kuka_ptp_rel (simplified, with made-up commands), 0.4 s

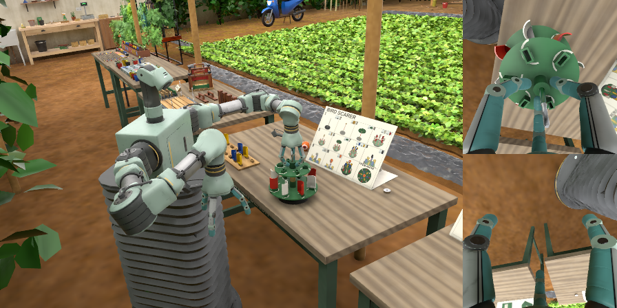R joints 102 62 -77 126 -121 133 108, 368 -291 277, 1 0 -100, -1 100 0, 142, tips 0 -82 147, 71 41 147, -71 41 147. L joints 90 52 -85 106 -133 122 109, 477 299 175, -1 7 -100, -12 99 7, 34, tips 0 28 147, 20 -13 146, -19 -14 146. Torso joints 320. Base. Camera 762 -1210 942, -32 85 -42, 95 31 -9

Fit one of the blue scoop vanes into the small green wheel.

L: PTP_REL {A1 0.78, A2 -0.18, A3 -0.02, A4 -0.04, A5 0.22, A6 0.69, A7 -0.23}
L: GRIP(37.8)
L: SET_index({index_x 1.4, index_y 0.6, index_z 0.2})
L: SET_middle({middle_x -1.2, middle_y 0.4, middle_z 0.7})
